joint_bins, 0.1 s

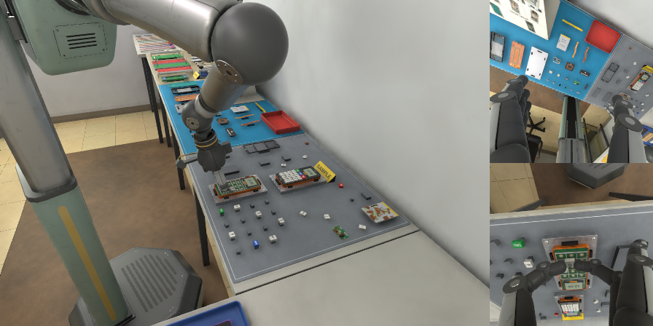R joints 52 78 -106 136 -42 -52 57, 262 -325 36, 20 -7 -98, 34 94 0, 9, tips 0 -16 129, 23 94 136, 0 11 131, -23 93 137. L joints 130 4 -125 74 -72 47 -115, 595 52 429, 0 0 -100, 0 -100 0, 126, tips 0 76 145, 23 -74 147, 0 -74 147, -23 -74 147. Torso joints 882. Base. Camera -113 -866 557, 54 63 -56, 76 -65 0

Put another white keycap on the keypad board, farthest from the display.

127 127 127 127 131 127 126 0 128 128 128 128 128 128 128 128 128 128 128 128 128 128 128 128 128 128 128 255 128 128 128 128 128 128 128 128 128 128 128 128 128 128 128 128
